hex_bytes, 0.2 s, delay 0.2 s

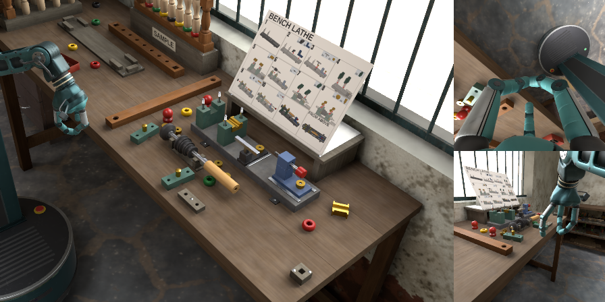R -384 986 1253, -1 100 1, -88 -2 47, 34, tips 0 -6 148, 5 3 149, -56 33 153. Base. Camera 1093, 5 64 77, 100 -7 0

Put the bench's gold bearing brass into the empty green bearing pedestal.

98363D7BD80C7FE900AA6800800800800800800800800800800800800
